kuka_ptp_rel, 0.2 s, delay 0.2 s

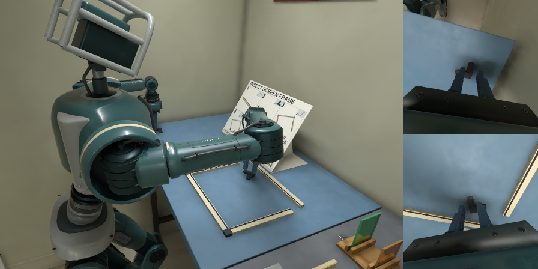R joints 96 14 -104 78 -82 80 -143, 509 -31 897, 0 -1 -100, -44 90 0, 27. L joints 112 109 -111 114 83 -92 6, 277 517 899, 1 1 -100, 0 100 1, 27. Torso joints 358. Base. Camera 7 -715 1436, 36 82 -44, 92 -40 1

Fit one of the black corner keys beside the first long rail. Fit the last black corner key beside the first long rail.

R: PTP_REL {A1 -0.98, A2 -0.15, A3 -0.50, A4 -0.33, A5 -0.70, A6 -0.91, A7 -0.04}
L: PTP_REL {A1 -0.53, A2 -0.11, A3 -1.62, A4 -0.20, A5 -0.70, A6 2.02, A7 0.14}
SET_torso({t1 -1.5})
